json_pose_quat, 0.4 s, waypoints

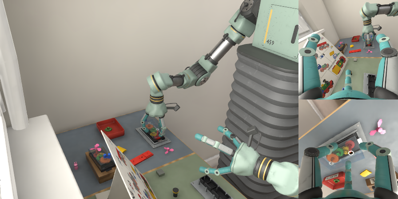R 490 -218 52, 0 0 -100, 79 62 0, 63, tips 0 -39 146, 34 20 146, -35 20 146. L 483 156 232, 44 -90 -7, -87 -44 23, 142, tips 0 82 147, 71 -41 147, -71 -41 147. Base. Camera 895 666 723, -34 -81 -47, -92 38 1
{"right": {"position": [0.490, -0.218, 0.052], "rotation": [0.000, -0.437, -0.900, 0.001], "gripper": 0.063, "thumb": [0.000, -0.039, 0.146], "index": [0.034, 0.020, 0.146], "middle": [-0.035, 0.020, 0.146]}, "left": {"position": [0.483, 0.156, 0.232], "rotation": [0.425, 0.660, -0.314, 0.533], "gripper": 0.142, "thumb": [0.000, 0.082, 0.147], "index": [0.071, -0.041, 0.147], "middle": [-0.071, -0.041, 0.147]}, "base": [0.000, 0.000, 0.000]}

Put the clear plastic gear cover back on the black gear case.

{"right": {"position": [0.489, -0.219, 0.041], "rotation": [0.000, -0.433, -0.901, 0.001], "gripper": 0.048, "thumb": [0.000, -0.024, 0.142], "index": [0.015, 0.009, 0.140], "middle": [-0.015, 0.007, 0.140]}}
